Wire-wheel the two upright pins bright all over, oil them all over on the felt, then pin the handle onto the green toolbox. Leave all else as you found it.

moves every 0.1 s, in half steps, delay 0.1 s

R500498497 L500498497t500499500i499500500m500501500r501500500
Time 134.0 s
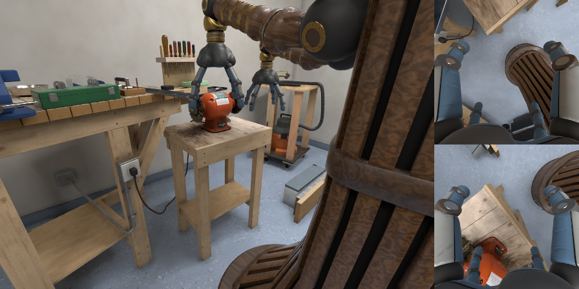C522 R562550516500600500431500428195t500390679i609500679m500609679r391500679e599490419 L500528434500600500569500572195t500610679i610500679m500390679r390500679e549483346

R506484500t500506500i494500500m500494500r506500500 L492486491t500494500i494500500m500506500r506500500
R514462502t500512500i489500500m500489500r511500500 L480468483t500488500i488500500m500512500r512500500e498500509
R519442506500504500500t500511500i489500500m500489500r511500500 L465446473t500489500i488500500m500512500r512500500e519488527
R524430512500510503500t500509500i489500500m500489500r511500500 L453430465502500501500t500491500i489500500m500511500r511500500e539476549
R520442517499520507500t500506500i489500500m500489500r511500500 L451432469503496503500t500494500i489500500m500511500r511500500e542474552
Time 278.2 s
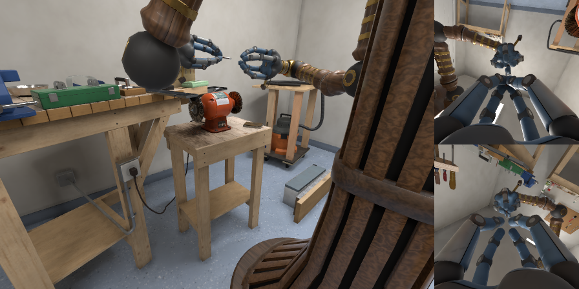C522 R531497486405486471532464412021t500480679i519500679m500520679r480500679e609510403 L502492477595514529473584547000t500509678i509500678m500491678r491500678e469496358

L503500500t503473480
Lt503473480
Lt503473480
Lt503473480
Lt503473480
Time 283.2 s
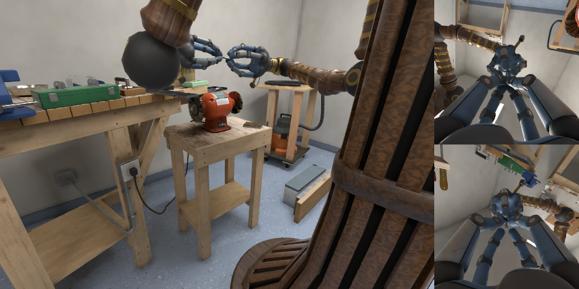C522 R516494481405486471532464412021t500480679i519500679m500520679r480500679e608509401 L502492477595514529473584547000t500509678i509500679m500491678r491500678e468496358

Lt503473480
Rt500505500i495500500m500495500r505500500 Lt503473480
Rt500505500i494500500m500495500r505500500 Lt503473480
Rt500505500i494500500m500495500r505500500 Lt503473480
Rt500505500i494500500m500495500r505500500 Lt503473480
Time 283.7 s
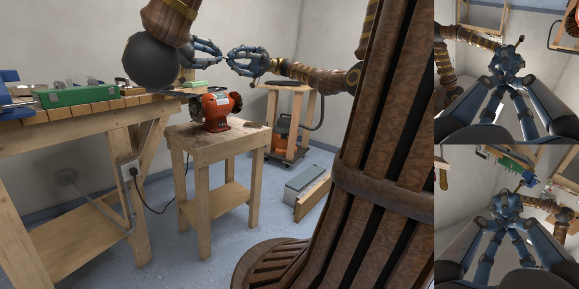C522 R516494481405486471532464412009t500486679i513500680m500515679r486500679e608509401 L502492477595514529473584547000t500509678i509500679m500491678r491500678e468496358

Rt500505500i493500499m500495500r506500500 Lt503473480
Rt500505500i497500499m500494500r507500500 Lt503473480
Rt500500499m500493499r502500498 Lt503473480
Rt500511493i481500488m500483489r519500488 Lt503473480
Rt500523483i464500473m500468474r534500473 Lt503473480
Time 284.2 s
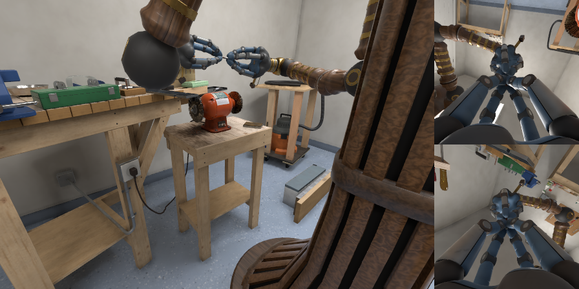C522 R516494481405486471532464412003t500488680i511500681m500511681r489500681e608509401 L502492477595514529473584547000t500509678i509500679m500491678r491500678e468496358

Rt500533475i453501458m500457460r545500459 Lt503473480
Rt500531476i455501460m500458462r545500460 Lt503473480
Rm499459464r544499461 Lt503473480
Rt500530477 Lt503473480
Lt503473480
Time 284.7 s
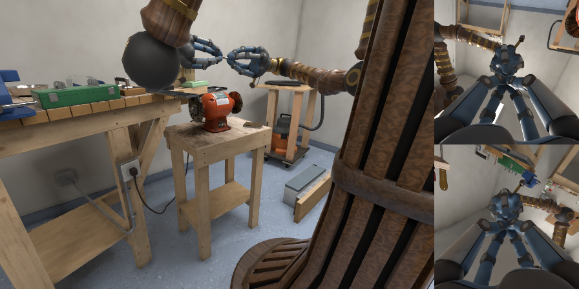C522 R516494481405486471532464412000t500491678i509499679m500509678r491501679e608509401 L502492477595514529473584547000t500509678i509500679m500491678r491500678e469496359

Lt503473480
Lt503473480
Lt503473480
Lt503473480
Lt503473480
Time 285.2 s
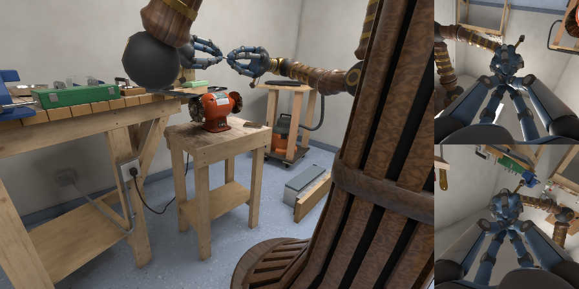C522 R516494481405486471532464412000t500491678i509499679m500509678r491501679e608509401 L502492477595514529473584547000t500509678i509500679m500491678r491500678e469496359

Lt503473480
Lt503473480m500539467
Lt503473480
Lt503473480
Lt503473480
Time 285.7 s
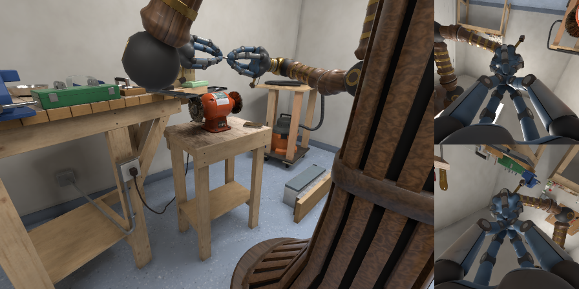C522 R516494481405486471532464412000t500491678i509499679m500509678r491501679e608509401 L502492477595514529473584547000t500509678i509500679m500491678r491500678e468496359

Rr544497461 Lt503473480
Lt503473480
Lt503473480
Lt503473480
Lt503473480
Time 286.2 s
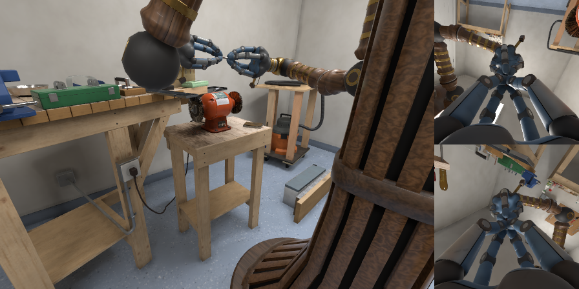C522 R516494481405486471532464412000t500491678i509499679m500509678r491500679e608509401 L502492477595514529473584547000t500509678i509500679m500491678r491500678e468496359

Lt503473480
Lt503473480
Lt503473480
Lt503473480
Lt503473480
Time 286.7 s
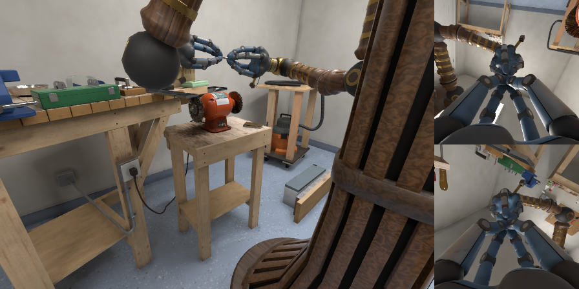C522 R516494481405486471532464412000t500491678i509499679m500509678r491500679e608509401 L502492477595514529473584547000t500509678i509500679m500491678r491500678e469496359

Lt503473480
Lt503473480
Lt503473480
Lt503473480
Lt503473480
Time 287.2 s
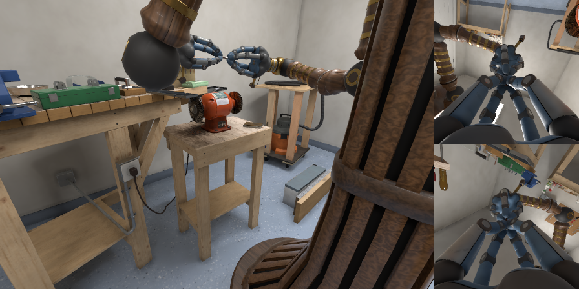C522 R516494481405486471532464412000t500491678i509499679m500509678r491500679e608509401 L502492477595514529473584547000t500509678i509500679m500491678r491500678e468496359

Lt503473480
Lt503473480
Lt503473480
Lt503473480
Lt503473480
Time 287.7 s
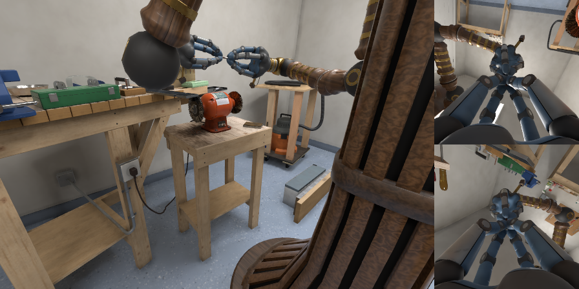C522 R516494481405486471532464412000t500491678i509499679m500509678r491500679e608509401 L502492477595514529473584547000t500509678i509500679m500491678r491500678e469496359

Lt503473480
Lt503473480
Ri455500461m498459464r544496461 Lt503473480
Lt503473480
Lt503473480
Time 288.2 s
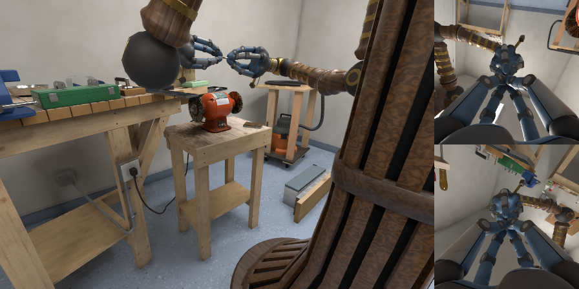C522 R516494481405486471532464412000t500491678i509499679m500509678r491500679e608509401 L502492477595514529473584547000t500509678i509500679m500491678r491500678e469496359

Lt503473480
Lt503473480
Lt503473480
Lt503473480
Lt503473480
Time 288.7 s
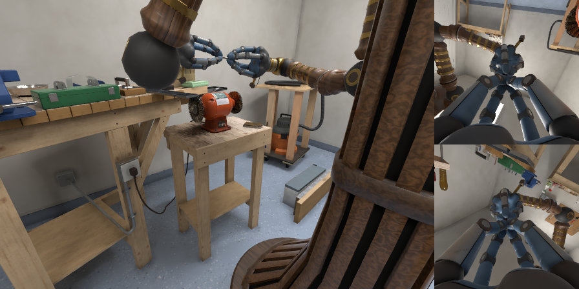C522 R516494481405486471532464412000t500491678i509499679m500509678r490500679e608509401 L502492477595514529473584547000t500509678i509500679m500491678r491500678e469496359

Lt503473480
Lt503473480i456500460
Lt503473480
Lt503473480
Lt503473480
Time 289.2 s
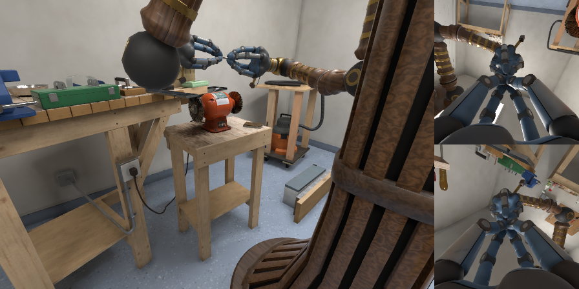C522 R516494481405486471532464412000t500491678i509499679m500509678r490500679e608509401 L502492477595514529473584547000t500509678i509500679m500491678r491500678e469496359

Lt503473480
Lt502483489i470499478m500526482r530500477
Lt500497498i494500497m500505497r506500497
Lt500501500i501500500m500499500r499500500
Lt500501500i501500500m500499500r499500500
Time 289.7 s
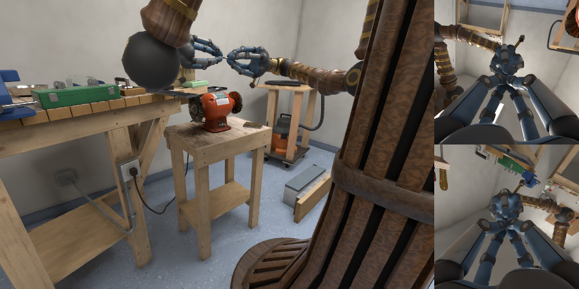C522 R516494481405486471532464412000t500491678i509499679m500509678r490500679e608509401 L502492477595514529473584547001t500510678i510500679m500489679r490500679e468496359

Lt500501499i501500499m500499499r499500499
Lt500502499i502500499m500498499r499500499
Lt500508499i508500499m500493499r493500499
Lt500509500i510500499m500491500r491500499
Lt500506501i507500500m500493501r492500500
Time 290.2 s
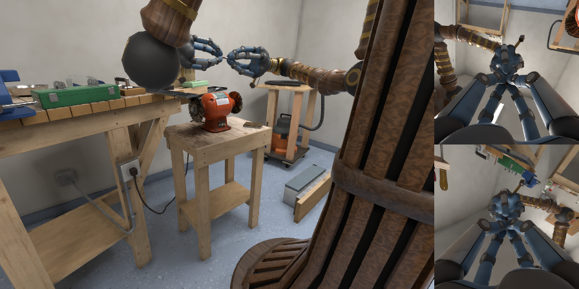C522 R516494481405486471532464412000t500491678i509499679m500509678r490500679e608509401 L502492477595514529473584547011t500516678i515500678m500485678r485500678e468496358

Lm500497501r496500501
hold
hold
Lr501500500
hold
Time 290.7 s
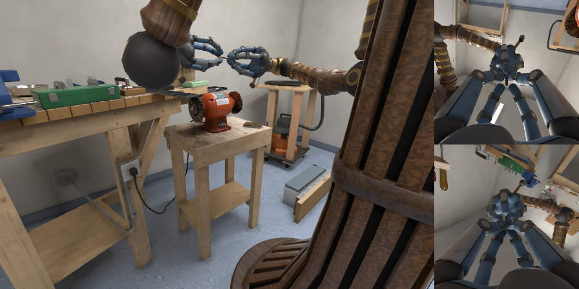C522 R516494481405486471532464412000t500491678i509499679m500509678r490500679e608509401 L502492477595514529473584547020t500520679i520500678m500480679r479500679e468496358

L501498498
L495498496
R506498500 L487496494
R510500501 L475494489
R517500504 L459492486497500500500
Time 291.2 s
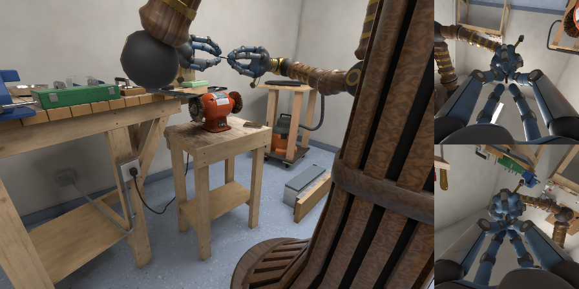C522 R517494482405486471532464412000t500491678i509499679m500509678r490500679e608509401 L499492476595514529473584547020t500520679i520500678m500480679r480500679e468496358

R529500512498500499500 L438492484493500502500
R543498526496504492500 L419492487479496509500e440458499
R554490548493508478500 L408496498453490518500e412434501
R558480565486514464500 L398500505434484525500e399412511
R560476580481520455500m498460465r545496460 L392502513424476530500e398398518
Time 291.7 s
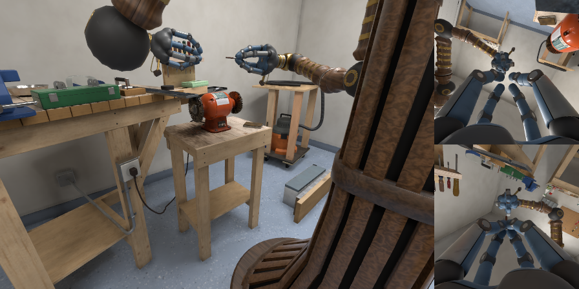C522 R527494490403497476523457413000t500491678i509499679m500509678r490500679e609510404 L478492474591530529463590522020t500520679i520500678m500480679r480500679e455486357

R558476589476526451500 L389502516422466536500e406392525
R552482587475532450500 L389502516424458537500e419392528
R545488580477536449500 L391502514428452538500e432394531
R534494574478538452500 L391502514435446539500e445398534
R527500567479542453500 L391504514441440542500e456404539
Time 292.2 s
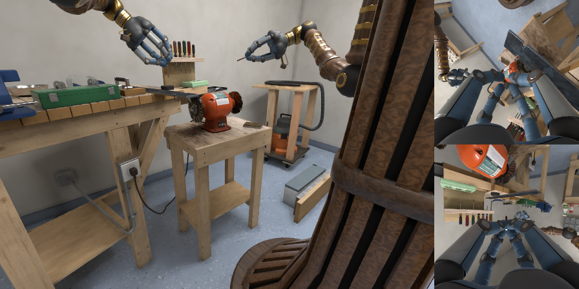C522 R541491514408540500473438426000t500491678i509499679m500509678r490499679e614512421 L445494478564574520445562444020t500520679i520500678m500480679r480500679e431458364

R519508561481544455500 L391504514447436544500e467412542
R511516554482548456500 L392506516453432546500e478422547
R503524549485550459500 L391508514461430549500e487432549
R496532544488552461500 L399506514470432548500e494444550
R489540538491554461500i456499462 L422506512479446540500e501460545
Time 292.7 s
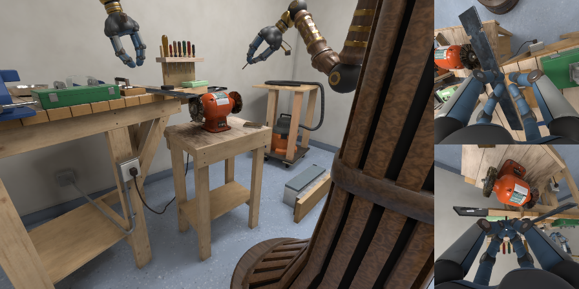C522 R545497532439575525423450461000t500491678i509499679m500509678r490499679e616511438 L412497482518598506483509402020t500520679i520500678m500480679r480500679e422434375

R481544531496556462500 L449504507488464529500
R471552525499556465500 L477502502497482516500
R466556518502552467500
R471548509504542474500
R479534503504528483500
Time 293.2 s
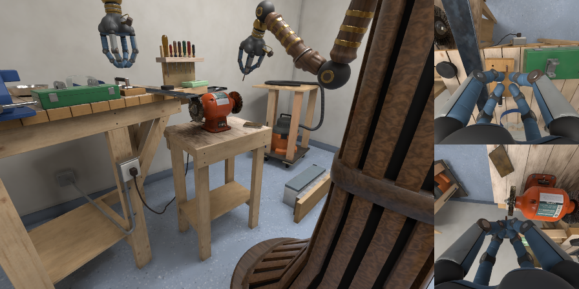C522 R540510541484589543403478509000t500491678i509499679m500509678r490499679e612509449 L401498484500600500506500400020t500520679i520500678m500480679r480500679e422428381

R490518499502512491500
hold
hold
L504498498
hold
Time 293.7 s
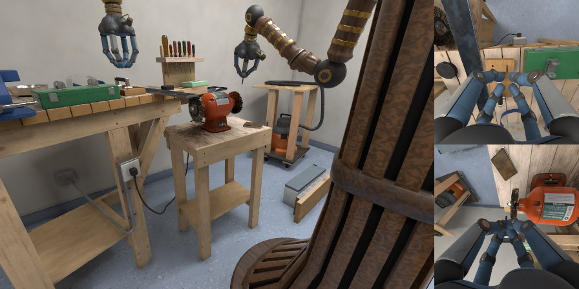C522 R538514541493589545403484517000t500491678i509499679m500509678r491499679e609508452 L401498484500600501506501400020t500520679i520500678m500480679r480500679e422429380

hold
hold
hold
hold
hold
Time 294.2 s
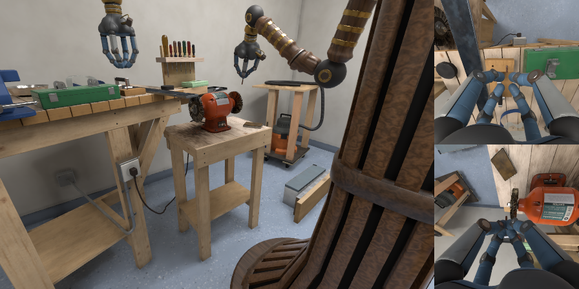C522 R538514541493589545403484517000t500491678i509499679m500509678r491499679e609508452 L401498484500600501506501400020t500520679i520500678m500480679r480500679e422429380

hold
hold
hold
hold
hold
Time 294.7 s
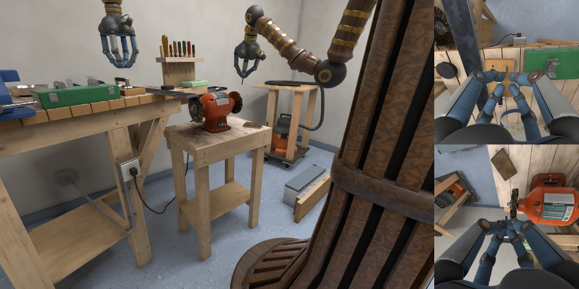C522 R538514541493589545403484517000t500491678i509499679m500509678r491499679e609508452 L401498484500600501506501400020t500520679i520500678m500480679r480500679e422429380

hold
hold
hold
hold
hold
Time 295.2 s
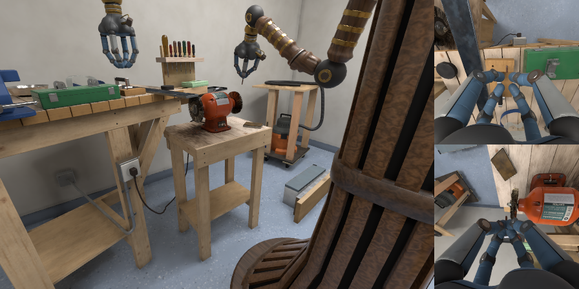C522 R538514541493589545403484517000t500491678i509499679m500509678r491499679e609508452 L401498484500600501506501400020t500520679i520500678m500480679r480500679e422429380

Ri456499462m499460466r545498459
hold
hold
hold
hold
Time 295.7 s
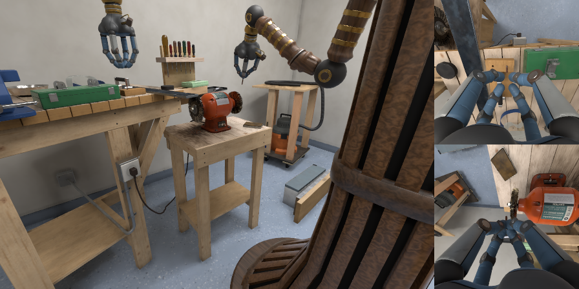C522 R538514541493589545403484517000t500491678i509499679m500509678r491500679e609508452 L401498484500600501506501400020t500520679i520500678m500480679r480500679e422429380

hold
hold
hold
hold
hold
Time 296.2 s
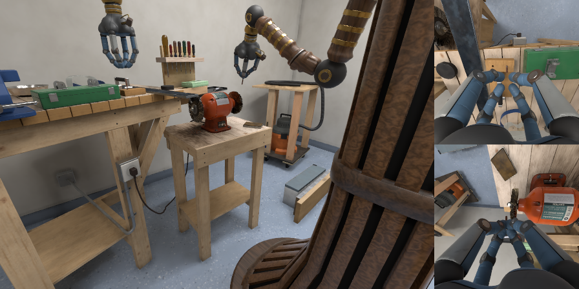C522 R538514541493589545403484517000t500491678i509499679m500509678r491500679e609508452 L401498484500600501506501400020t500520679i520500678m500480679r480500679e422429380

hold
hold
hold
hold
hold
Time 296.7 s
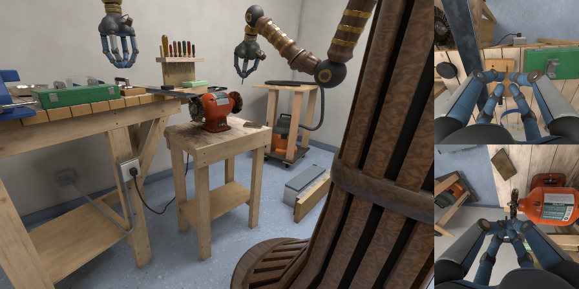C522 R538514541493589545403484517000t500491678i509499679m500509678r491500679e609508452 L401498484500600501506501400020t500520679i520500678m500480679r480500679e422429380

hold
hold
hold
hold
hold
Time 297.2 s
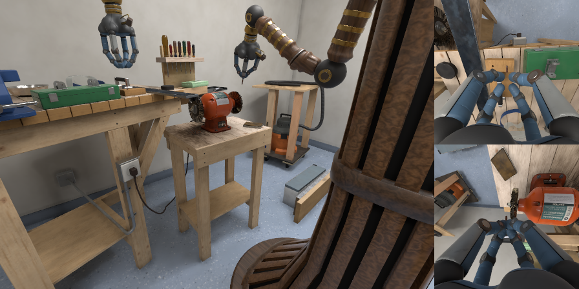C522 R538514541493589545403484517000t500491678i509499679m500509678r491500679e609508452 L401498484500600501506501400020t500520679i520500678m500480679r480500679e422429380

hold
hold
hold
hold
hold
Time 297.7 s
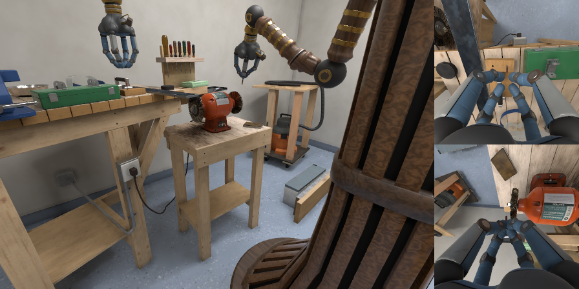C522 R538514541493589545403484517000t500491678i509499679m500509678r491500679e609508452 L401498484500600501506501400020t500520679i520500678m500480679r480500679e422429380

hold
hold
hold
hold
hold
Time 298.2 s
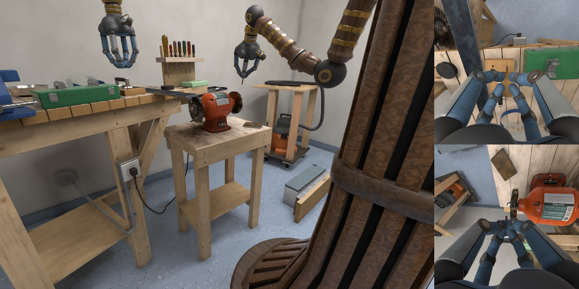C522 R538514541493589545403484517000t500491678i509499679m500509678r491500679e609508452 L401498484500600501506501400020t500520679i520500678m500480679r480500679e422429380

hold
Rt501530477m498461467r545497459
hold
hold
hold
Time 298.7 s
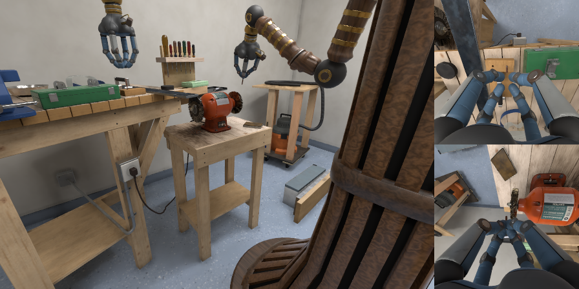C522 R538514541493589545403484517000t500491678i509499679m500509678r491500679e609508452 L401498484500600501506501400020t500520679i520500678m500480679r480500679e422429380

hold
hold
hold
hold
hold
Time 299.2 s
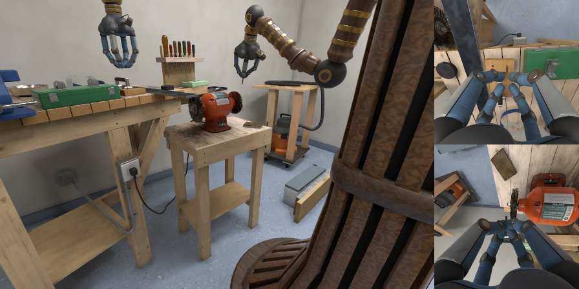C522 R538514541493589545403484517000t500491678i509499679m500509678r491500679e609508452 L401498484500600501506501400020t500520679i520500678m500480679r480500679e422429380

hold
hold
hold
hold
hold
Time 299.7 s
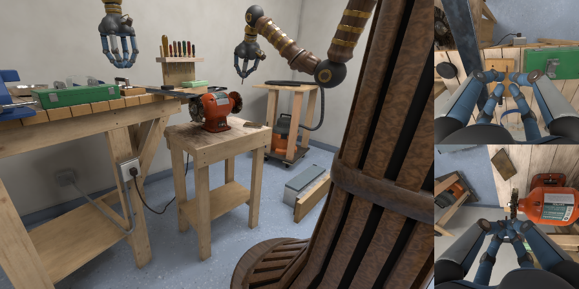C522 R538514541493589545403484517000t500491678i509499679m500509678r491500679e609508452 L401498484500600501506501400020t500520679i520500678m500480679r480500679e422429380

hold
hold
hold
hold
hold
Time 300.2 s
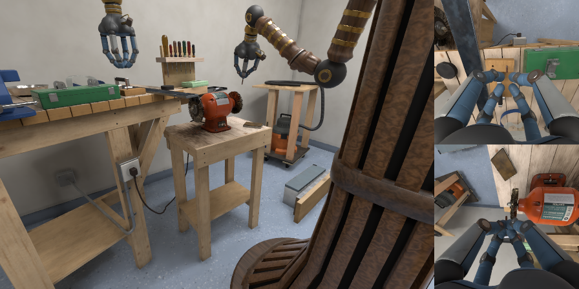C522 R538514541493589545403484517000t500491678i509499679m500509678r491500679e609508452 L401498484500600501506501400020t500520679i520500678m500480679r480500679e422429380

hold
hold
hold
R502502501502482491500
R502508504504460480500
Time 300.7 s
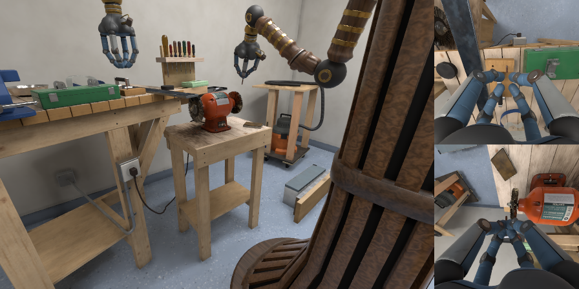C522 R538514541493589545402485515000t500491678i509499679m500509678r491500679e609508452 L401498484500600501506501400020t500520679i520500678m500480679r480500679e422429380

R500514506505440470500
R499516507506424463500e512496513
R499518507507416458500e514496514
R502520507507416458500
R501518508507414458500
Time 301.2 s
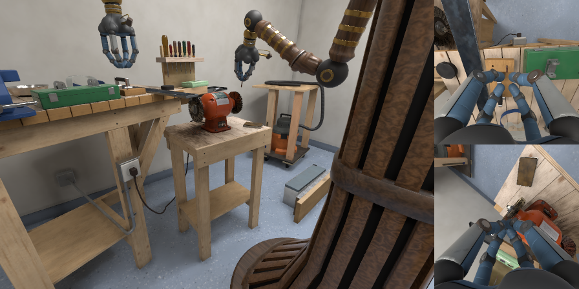C522 R538519543493589545415518451000t500491678i509499679m500509678r491500679e612508453 L401498484500600501506501400020t500520679i520500678m500480679r480500679e422429380

R501518508508412457500
R499518507508412457500
R499518507507412458500
R501520508506412456500e516494524
R499520507508414457500e518494526
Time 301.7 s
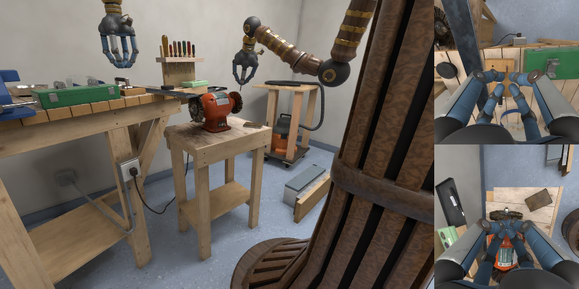C522 R537524546493589544493544410000t500491678i509499679m500509678r491500679e614507455 L401498484500600501506501400020t500520679i520500678m500480679r480500679e422429380

R497512503505438470500
R494506495502468486500
R494502492501488496500
R495498493500500500500
R497498495497532516500
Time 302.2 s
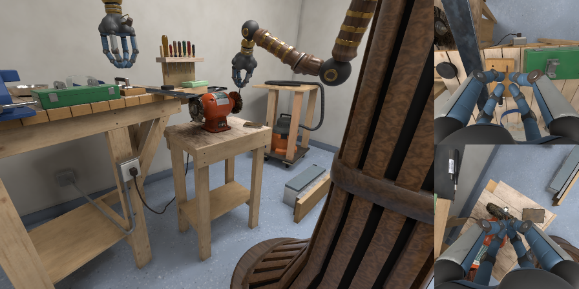C522 R535527546493589544536544418000t500491678i509499679m500509678r491499679e617507458 L401498484500600501506501400020t500520679i520500678m500480679r480500679e422429380

R500498497496568536500t501531476r546497458
R500498497494584544500
R501498498494588544500
R501500498494588544500
R501500498494586544500
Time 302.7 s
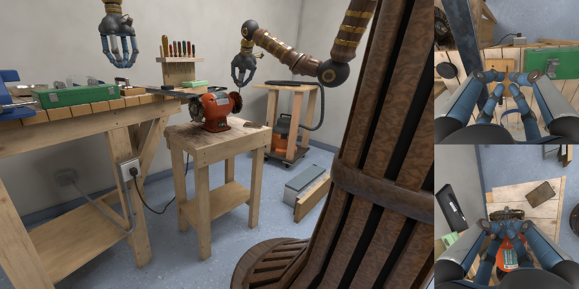C522 R535527546493589545461539416000t500491678i509499679m500509678r491499679e613508454 L401498484500600501506501400020t500520679i520500678m500480679r480500679e422429380

R501498498494586544500
R501498498492586543500
R501498498492586543500
R501500498495586543500
R501500498495586543500
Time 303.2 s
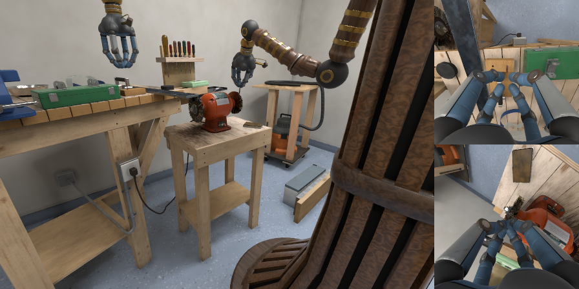C522 R535527546493589545403504476000t500491678i509499679m500509678r491499679e610508451 L401498484500600501506501400020t500520679i520500678m500480679r480500679e422429380

R501498498494584544500
R502498501492582543500
R503498500493582542500
R501498498493582542500
R501498498493582542500
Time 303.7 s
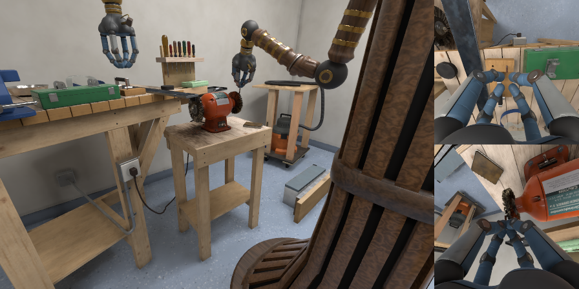C522 R535527546493589545422467554000t500491678i509499679m500509678r491499679e609509449 L401498484500600501506501400020t500520679i520500678m500480679r480500679e422429380

R503500500493582542500
R501500498493582542500e499498507
R501498498493582542500
R503498500495582543500
R501498498495582543500
